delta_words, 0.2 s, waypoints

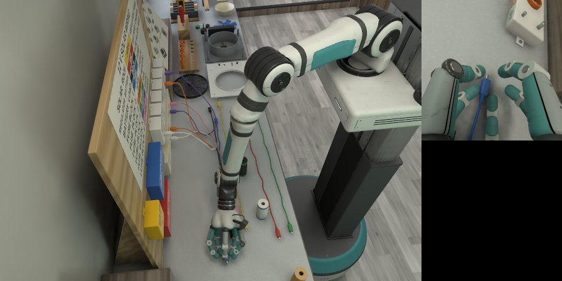R -3 1028 378, -5 61 -79, -94 24 25, 41, tips 0 -28 146, 27 -9 147, 17 23 147, -16 23 147, -26 -9 147. Base. Camera 1059, -4 76 65, 100 5 0

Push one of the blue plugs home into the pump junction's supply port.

R down 3 near 1 tipaway 0 close 8t500505500i495501500m497496500r502496500l505502500 B500500500
